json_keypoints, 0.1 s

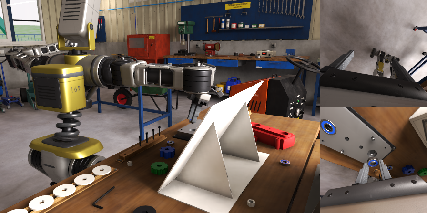R 259 -411 80, -22 22 -95, -72 -70 0, 31. L 330 329 186, 0 0 -100, 18 -98 0, 110. Base. Camera -753 -811 412, 85 47 -25, 48 -88 -2
{"right": {"points": [284.6, -437.5, 193.9, 277.0, -393.3, 79.8, 240.6, -428.5, 79.8]}, "left": {"points": [329.5, 329.8, 305.7, 341.9, 265.4, 186.0, 317.9, 393.2, 185.4]}, "base": [0.0, 0.0, 0.000]}

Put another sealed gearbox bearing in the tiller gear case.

{"right": {"points": [287.2, -436.2, 174.9, 274.3, -395.9, 60.8, 246.3, -425.4, 60.8]}}
